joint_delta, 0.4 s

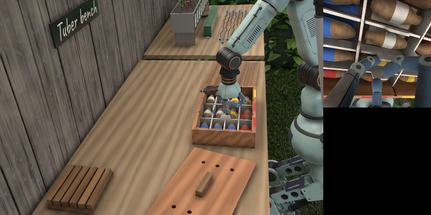R joints -37 3 125 -19 48 145, 282 180 63, 3 -13 -99, -9 -99 13, 9, tips 0 0 147, 17 9 109, -16 9 108. Torso joints 156. Base. Camera -30 1434 846, 38 -77 -50, -91 -40 -9

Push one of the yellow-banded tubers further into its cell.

R502508506497485503501t500501500i500500500m500500500 B500500500
